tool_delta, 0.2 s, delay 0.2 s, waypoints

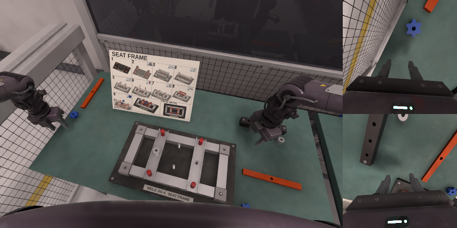R 350 633 314, -1 100 0, 26 0 -97, 52. L -517 668 381, 0 100 1, 98 0 18, 47. Base. Head 3 56. Camera 714, 0 83 56, 100 0 0

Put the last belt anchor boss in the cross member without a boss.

R596512516500501499500 L500500500499499501500 B500500500 E498500
